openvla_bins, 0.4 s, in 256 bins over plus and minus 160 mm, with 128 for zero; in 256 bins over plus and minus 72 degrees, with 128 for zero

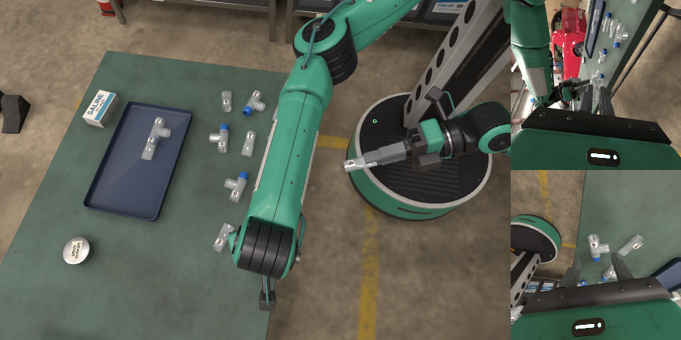R 12 128 670, 0 9 100, -97 24 -2, 58. L 227 -21 657, -92 26 28, 37 35 86, 12. Camera 732, -4 -42 -91

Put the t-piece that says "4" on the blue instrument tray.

123 133 128 131 128 135 135 128 128 128 128 128 128 2
